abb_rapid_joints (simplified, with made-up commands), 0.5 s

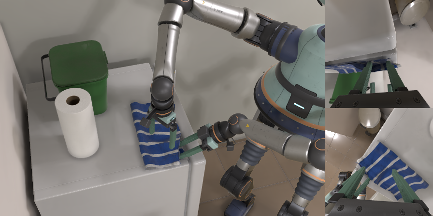R joints -53 136 32 97 -64 60 36, 456 -307 88, 0 0 -100, -6 -100 0, 80. L joints 76 -13 -111 81 23 -47 82, 418 -257 19, 52 -60 -61, 75 66 -1, 40. Torso joints 350. Camera 1081 198 1113, -53 -42 -74, -64 77 1
T_ROB_R: MoveAbsJ [-52.8,136.3,32.3,96.9,-63.7,60.1,36.0], v10, fine, tool0;
T_ROB_R: g_MoveTo 79.6;
T_ROB_L: MoveAbsJ [76.4,-13.3,-111.1,81.4,23.2,-46.8,81.5], v10, fine, tool0;
T_ROB_L: g_MoveTo 40.0;
Set_torso [349.9];

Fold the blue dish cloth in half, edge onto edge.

T_ROB_R: MoveAbsJ [-53.2,137.4,28.6,94.9,-61.5,57.0,52.9], v40, fine, tool0;
T_ROB_L: MoveAbsJ [76.3,-13.3,-111.3,81.1,23.6,-46.6,81.4], v10, fine, tool0;
